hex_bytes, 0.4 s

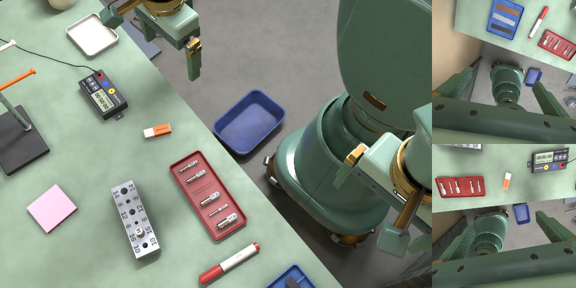R -79 575 463, 0 100 -1, -69 1 72, 110. L 213 514 156, 0 100 0, -69 1 73, 110. Camera 837, 0 90 44, 100 0 0

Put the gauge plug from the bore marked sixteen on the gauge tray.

8008058008008008000008F8A197FE800800800000
